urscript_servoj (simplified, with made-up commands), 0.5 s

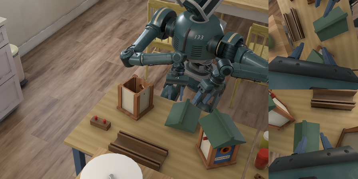R joints 72 2 -74 112 -130 100 65, 376 110 174, 41 26 -87, 54 -84 1, 46. L joints 107 76 -88 124 -78 79 -63, 403 258 255, 28 -28 -92, -87 33 -37, 63. Torso joints 392. Base. Camera 1513 751 1304, -60 -48 -64, -63 77 1
right: servoj([1.2580, 0.0394, -1.2951, 1.9611, -2.2689, 1.7459, 1.1392])
right: rq_move(148)
left: servoj([1.8681, 1.3256, -1.5384, 2.1607, -1.3617, 1.3853, -1.0978])
left: rq_move(109)
set_torso([0.392])
set_base([0.000, 0.000, 0.0000])

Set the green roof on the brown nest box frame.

right: servoj([1.3978, -0.1582, -1.4865, 1.8088, -2.2391, 1.7137, 1.5354])
left: servoj([1.8594, 1.3442, -1.5447, 2.1522, -1.3621, 1.3776, -1.0997])
set_base([0.000, 0.000, -0.0002])
